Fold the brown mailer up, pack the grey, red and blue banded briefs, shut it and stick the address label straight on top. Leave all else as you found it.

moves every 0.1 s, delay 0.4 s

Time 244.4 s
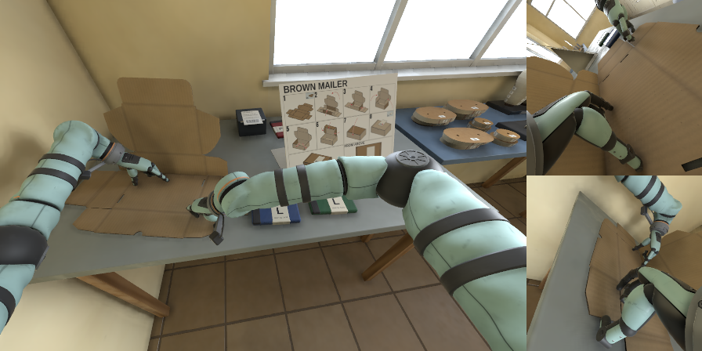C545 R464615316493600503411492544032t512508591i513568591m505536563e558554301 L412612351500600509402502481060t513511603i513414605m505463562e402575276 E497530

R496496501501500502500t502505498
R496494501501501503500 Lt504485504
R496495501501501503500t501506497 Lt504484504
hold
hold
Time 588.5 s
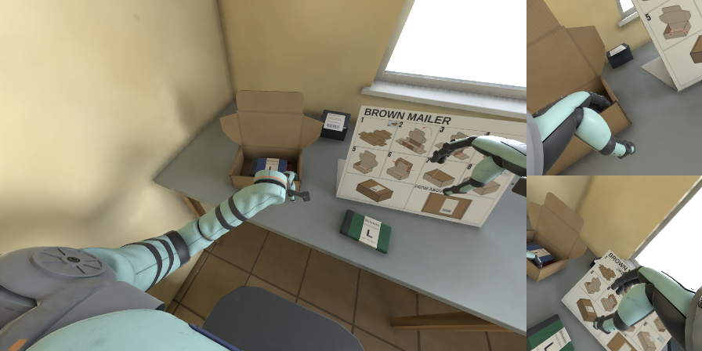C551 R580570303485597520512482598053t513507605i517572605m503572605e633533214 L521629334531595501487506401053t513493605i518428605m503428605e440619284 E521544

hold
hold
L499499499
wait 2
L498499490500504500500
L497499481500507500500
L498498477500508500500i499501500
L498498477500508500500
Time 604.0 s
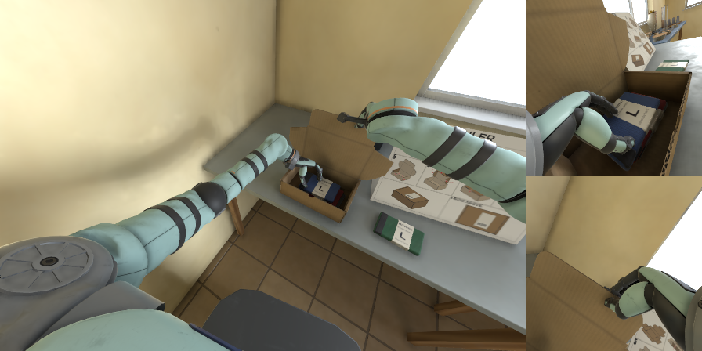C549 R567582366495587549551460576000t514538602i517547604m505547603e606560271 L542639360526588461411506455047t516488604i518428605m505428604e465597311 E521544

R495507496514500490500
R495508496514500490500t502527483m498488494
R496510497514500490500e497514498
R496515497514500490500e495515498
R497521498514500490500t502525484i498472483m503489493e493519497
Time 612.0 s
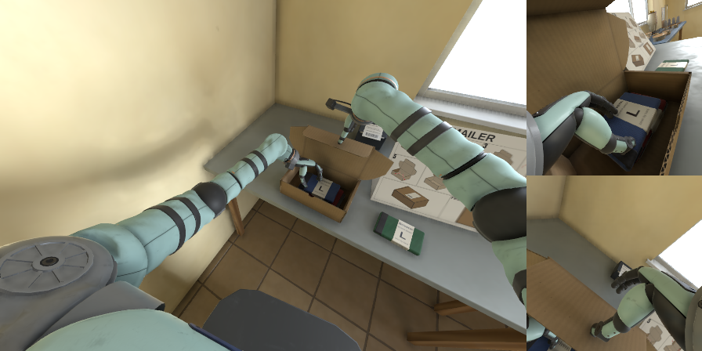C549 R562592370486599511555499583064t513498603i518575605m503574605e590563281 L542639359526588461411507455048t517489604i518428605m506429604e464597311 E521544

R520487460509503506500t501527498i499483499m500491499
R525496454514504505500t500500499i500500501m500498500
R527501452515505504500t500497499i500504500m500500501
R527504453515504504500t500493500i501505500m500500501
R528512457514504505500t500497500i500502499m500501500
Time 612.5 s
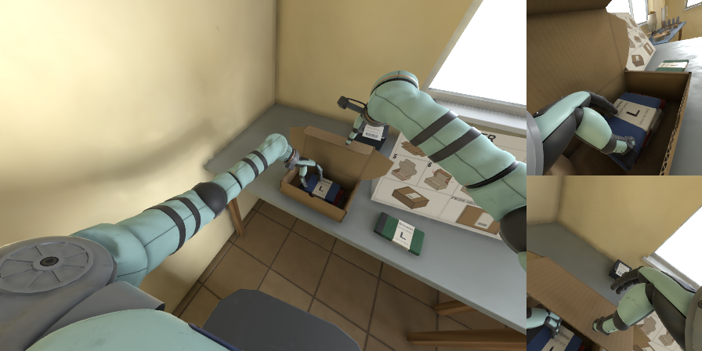C549 R566587361481597516557498582049t513508605i517568605m503572605e598564276 L542639359526588461411507455048t517489604i518428605m506429604e465597311 E521544

R529522462513503507500i500502500e527520438
R529532470512502509500m500501500e519520438
R528539477511501510500e510521441
R528542481511500510500e504520445
R526540482510500510500
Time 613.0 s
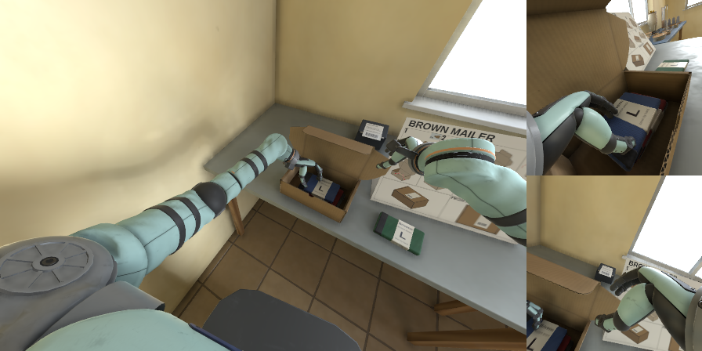C549 R581590337475586544565481574047t513510604i518569605m503570605e622576249 L542639360526588461411507455048t517489604i518428605m506429604e464597311 E521544

R515525489
R504508497
hold
hold
hold
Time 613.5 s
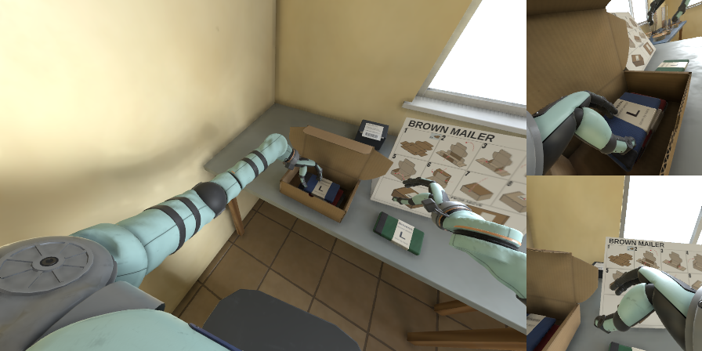C549 R595610326461570560569480569049t513509604i517570605m503570605e627586218 L542639360526588461411507455048t517489604i518428605m506429604e464597312 E521544

R500499501
R505500508502501501500
R514501521506502503500
R519501529508503503500
R521501531508503503500
R516503531508504503500e488514519
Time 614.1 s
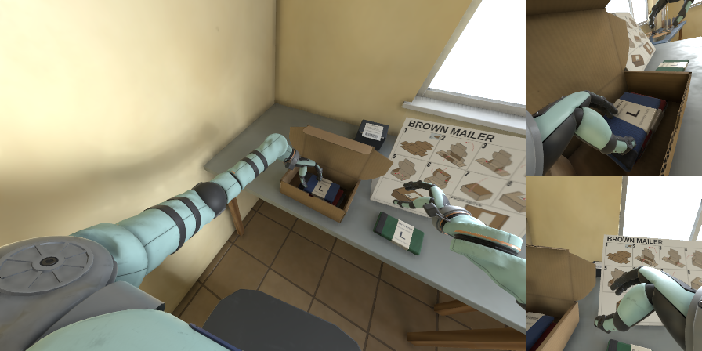C549 R596611326461569561570479569049t513509604i517570605m503570605e627588216 L542639360526588461411507455048t517489604i518428605m505429604e465597312 E521544

R506504531508505504500
R491505527508505504500
R475506521507505503500
R466508516505505503500
R464508515505505503500e460530515
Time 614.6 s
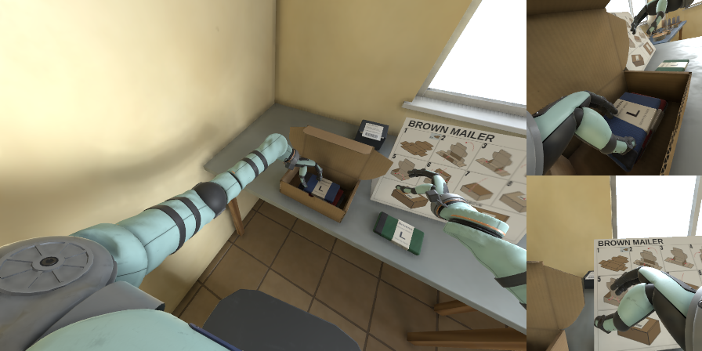C549 R604612340460559571574475562049t513509604i517570605m503570605e622593223 L542639360526588461411506455048t517490604i518428605m505430604e464597311 E521544

R470506506504505502500e467523507
R481504490502504501500e481517491
R487502480501505501500
R485502479500508500500
R480502483500510500500i500499500
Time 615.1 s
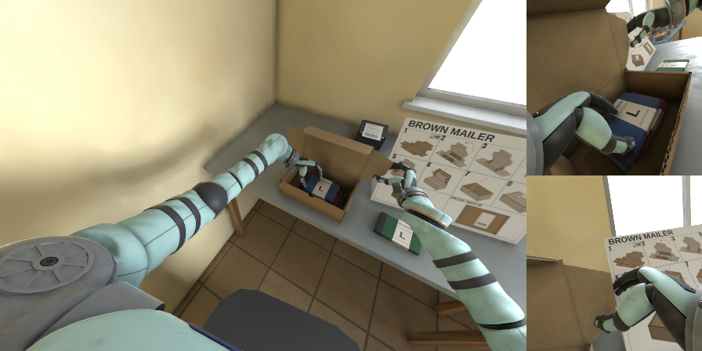C549 R592616351463547580581474553049t513509604i517570605m503570605e605609233 L542639360526588461411506455048t517490604i518428605m505430604e465597311 E521544

R476503488500512500500
R473503493500512500500e459516501
R471502498500511500500m500499500e465510506
R472500504500508500500i501496500e474504512
R473499509500505500500e482500516
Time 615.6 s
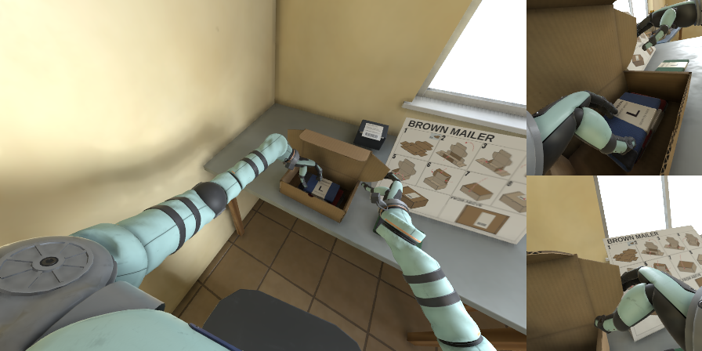C549 R582618342475545586588474539050t513509604i517571605m503571605e586622225 L542639360526588461411506455048t517490604i518428605m506430604e464597311 E521544

R476498515i501495500
R480495520500502499500i500494500
R486495524
R491495526499501500500i500494500
R496496527499502500500
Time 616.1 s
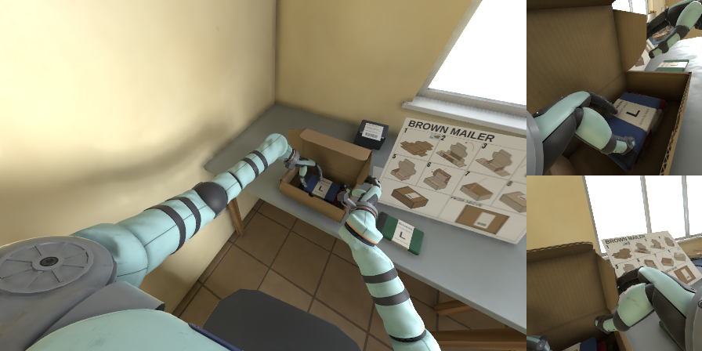C549 R570618342489545589594475525050t513508604i518573605m503570605e574624230 L542639360526588461411507455048t517490604i518428605m506430604e465597312 E521544

R500497527500502500500
R504499526e502487523
R507501525i501501501e505486522
R507502519500501500500e503489517
R504501509i501503500e501495508
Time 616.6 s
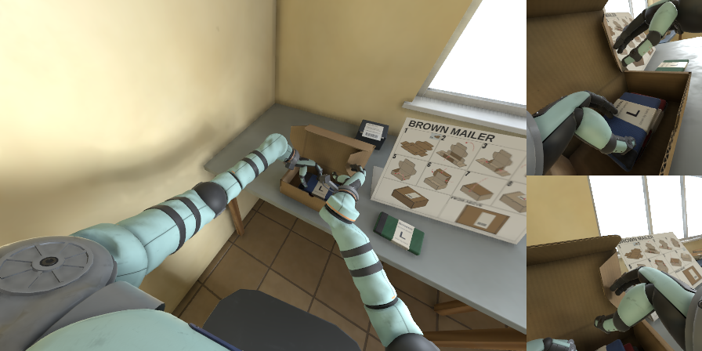C549 R564616354493545589594474521048t513508604i517567605m503570605e567621242 L542639360526588461411507455048t517489604i518428605m506429604e465597311 E521544

Ri500503500
hold
Ri500504500
hold
Ri500504500
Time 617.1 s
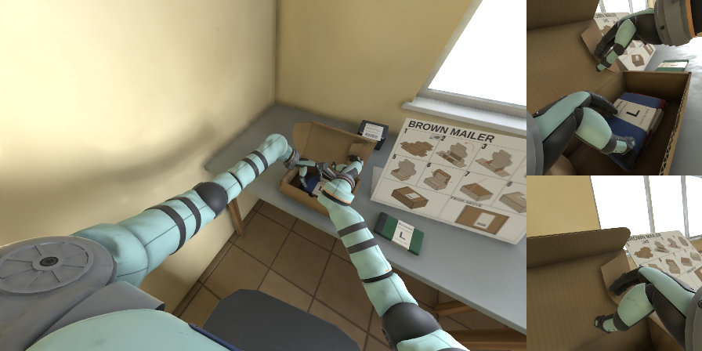C549 R566617365495545589595474519047t513508604i518567606m503570605e567615252 L542639360526588461411507455048t517489604i518428605m506429604e465597311 E521544

Ri499505500
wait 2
R499499492499499500500i500505499
R494498476
R496498465500498500500
R504499461500497500500e512517464
R514500463499495500500e526511465
R522500467498493500500i500500501e535505467
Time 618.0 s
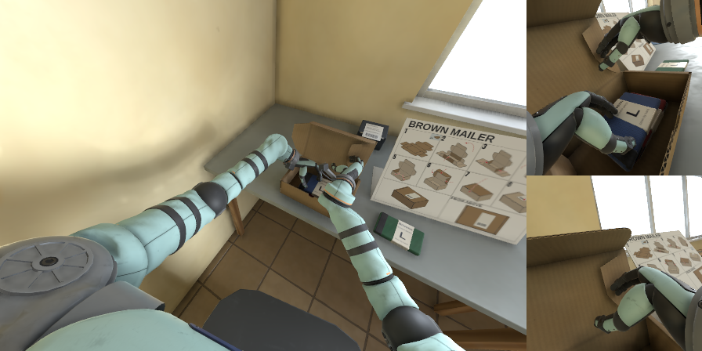C549 R565616362494545589595474520049t513508604i518570605m503570605e568616250 L542639360526588461411507455048t517489604i518428605m506429604e465597311 E521544

R522496468493489498500i500498501e540500469
R516489467486483495500i500497501e546493473
R510484465482479494500i500497500e550485479
R508483464481478494500e551478483
R505486472485482494500e540479489
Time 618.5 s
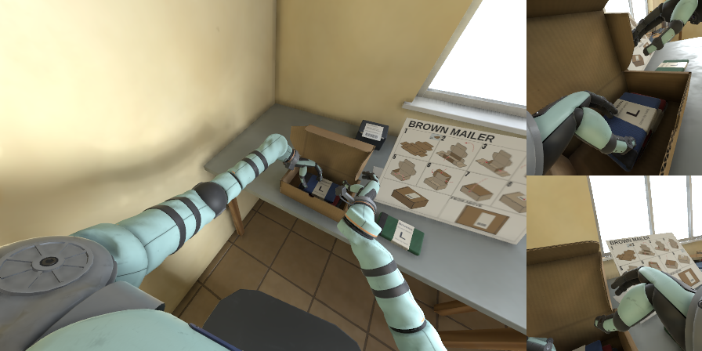C549 R572616340484550585591474532050t513508604i518573605m503570605e581623229 L542639360526588461411507455048t517489604i518428605m506429604e465597311 E521544

R501493487492491497500
R499497497
R499499500
hold
L497506497
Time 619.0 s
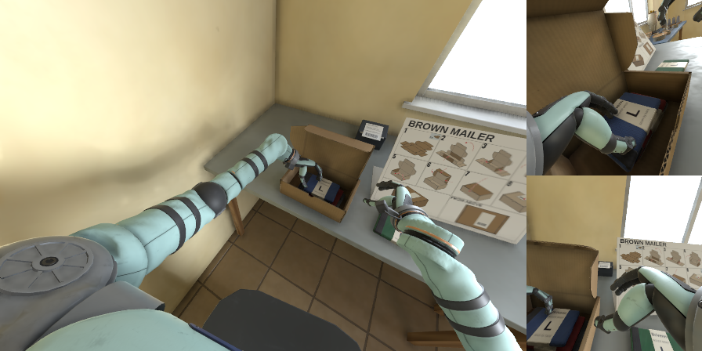C549 R575610325468571562574478564049t513508604i518570605m503570605e601615222 L542639360526588461411507455048t517490604i518428605m505430604e465597312 E521544

L494498496
L492490496
L492483496499501501500
L494483496499501501500t499502500i500499500
L497491497t500502500
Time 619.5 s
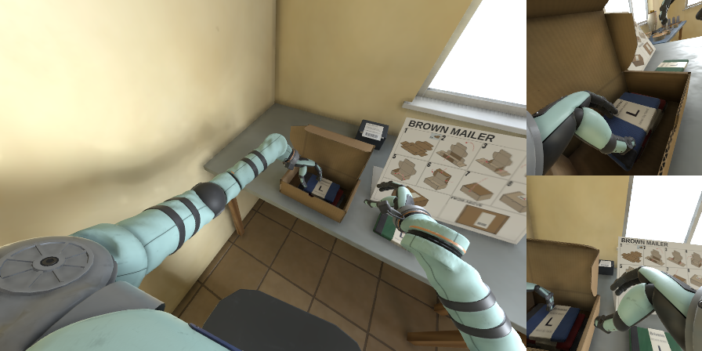C549 R575610324467572561574479564049t513508604i518570605m503570605e602615222 L541638359526588461411506455049t516490605i518428605m505428604e464597311 E521544

Li500499500
hold
hold
R490503500496488498500i500501500m500501500 L482483487500500499500
R480507501492477495500t500499500i500502500 L464468475
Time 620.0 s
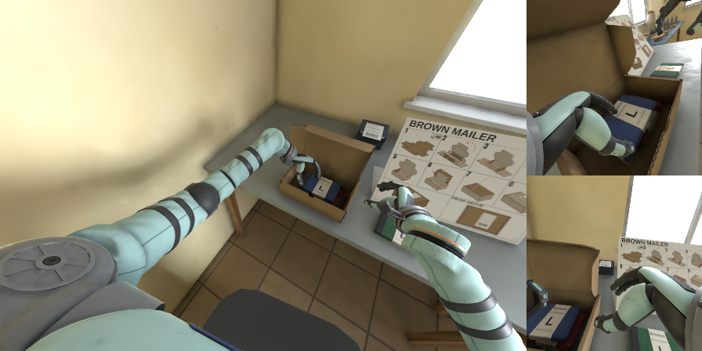C549 R575609324467572561574479565049t513508604i518570605m503570605e602615221 L539633357524588460411504456054t513494605i518428605m503428606e459598311 E521544

R477507501491474494500m500501500 L451469477500500499500
R476507501491474495500t500498500i500502500m500502500 L445476488499499499500
R476508502490473495500 L445479501499495498500
R477509504490473495500t500498500 L452480514499489497500
R477511512492476496500i500501500m500501500 L467481529499480495500t500495500i500503500m500502500
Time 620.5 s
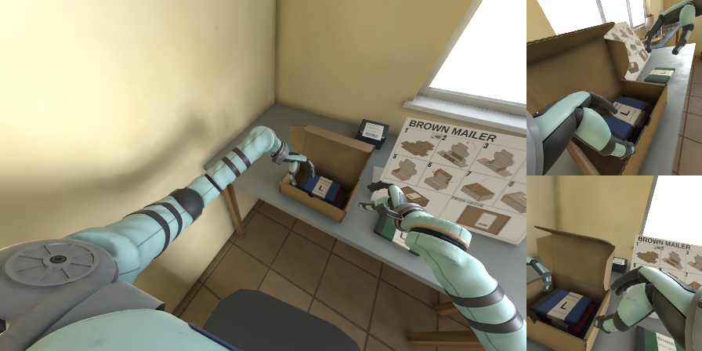C549 R568613324458579544552482583050t513508604i518571605m503571605e609608224 L526623350525588461411506455054t513494605i518427605m503428606e442602308 E521544

R476514521493480496500 L481482542499472493500t500498500i500502500e493502496
R480517532496488498500 L488482547500468492500t500494500i500504500m500503500e502504497
R487519541 L490484548500468490500t500490499i500507500m500504499
R498522542500500500500 L490494551497476484500t500501500i500501500m500501500
R506524539 L491506551496485480500t500504500i500498500
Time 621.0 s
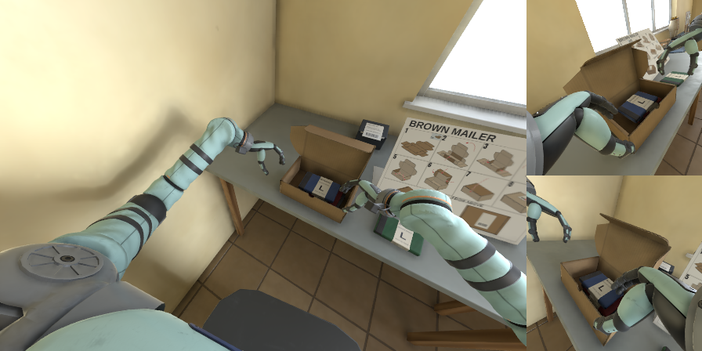C549 R556619327453587512512493599054t513506604i518573605m503573605e615598235 L506614359540586468425511435051t513492605i518429605m503428606e426601305 E521544

R506520526 L495507532498492487500t500505500
R502515512 L499502510m500499500
R500513505
R499512503
R500507502
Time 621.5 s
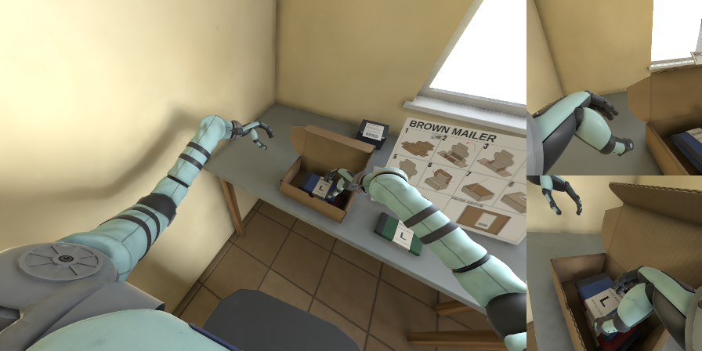C550 R553632348453588506505496600054t513506604i518573605m503573605e602597253 L501611386571569486463520409047t513491605i518431605m503431606e433602305 E521544

hold
hold
hold
hold
hold
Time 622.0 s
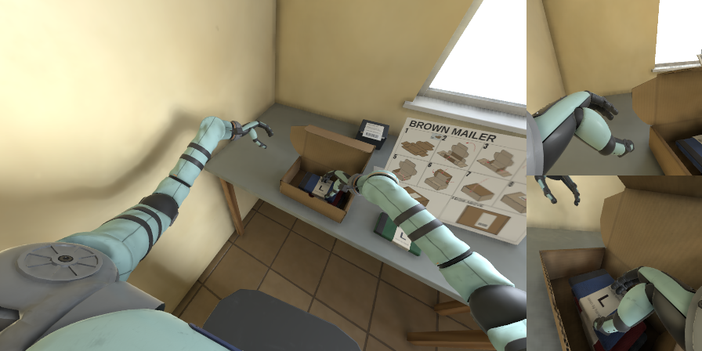C549 R553637351453588507506495600054t513506604i518573605m504572605e599598255 L501611387571569488464520409048t513491604i518430605m503430605e433602306 E521544

Rm500502500
L501498499
hold
Rm499502501
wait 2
R500501498
R500504498
R500506499
R500507499
R500507499m498501501
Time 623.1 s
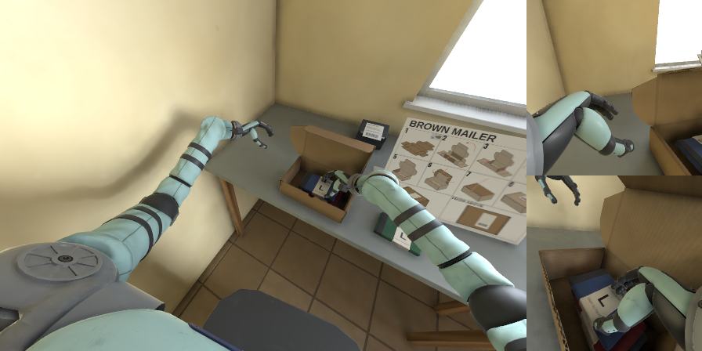C549 R553637351453588507506495600054t513506604i518573605m504573605e599598255 L501611387571569488464520409048t513491604i518430605m503430605e433602306 E521544

R500507498
R500508498
hold
R500509498t498500501m497500501
hold
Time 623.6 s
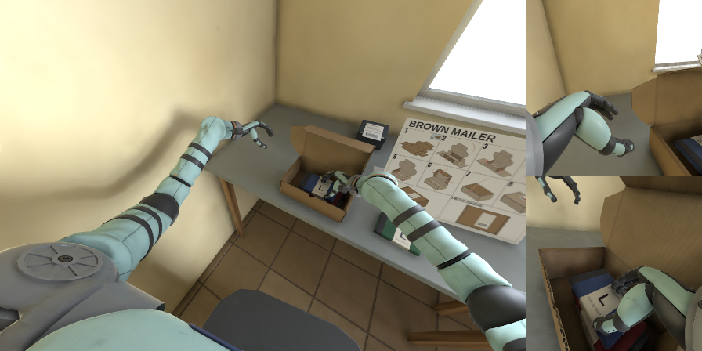C549 R553638351453588508506494600055t513506604i518573605m504574605e599599256 L501611387571569488464521409048t513491604i518430605m503430605e433602306 E521544

hold
Rt497499500
Rm497499502
Rt498500500i500498500m498499501 L503499504500500498500
Rt499506500i500495500m499497501 L511500516500498495500
Rt499510499i500493500m499496500 L519501528500497493500
R500509499i500495500 L522502532500497492500
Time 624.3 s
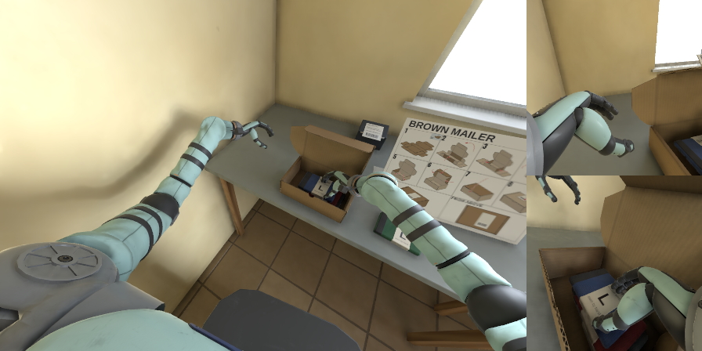C549 R553638351453588508505494600054t514506605i518573605m504574605e599599256 L501611387571569488464521409048t513491604i518430605m503430605e433602307 E521544

Rt498506499i500499500m499496500 L523503529500496492500
Rt497501500i500503500m498498501 L526504520500495491500
R500509497t497499500 L528505508499495492500
Rt497498500i500503500 L528507491499495493500
Ri500502500 L527508477499494494500
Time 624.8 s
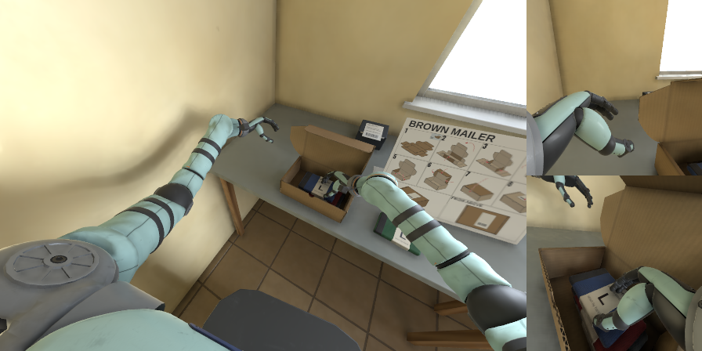C549 R553639352453588508506494600047t515510604i518567605m505574604e599599256 L508611398578562489469524408049t513491604i518430605m503430605e444597312 E521544

Rt497497500i500502500m498499501 L527507472499494494500
L521506473499495494500
Rt497496500 L503504478
Ri500501500 L487502481500497499500
R499509498 L484501479500494500500
